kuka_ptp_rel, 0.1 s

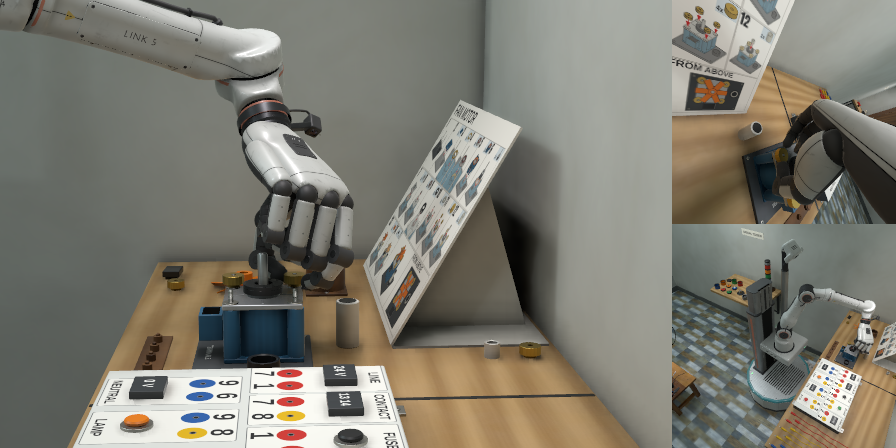R joints -33 16 91 -69 96 53, 579 169 78, -18 -18 -97, 71 -70 0, 14, tips 19 39 156, 25 88 156, 9 61 105, -14 57 93, -30 56 84. Torso joints 302. Base. Camera 673 -1045 390, -4 98 -19, 100 4 0

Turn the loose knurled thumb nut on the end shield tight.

GRIP(0.0)
SET_base({forward 0.0, left 0.4, turn_left 0.04})
